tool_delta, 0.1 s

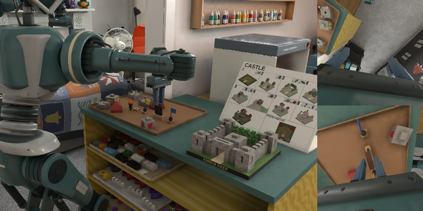R 9 435 1290, 0 100 0, -69 0 -72, 24. L -493 220 1604, 0 100 0, -93 0 38, 110. Base. Camera 1322, 1 33 94, 100 -2 0

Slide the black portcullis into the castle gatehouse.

R500500506500500500500 L500500500 B500500500
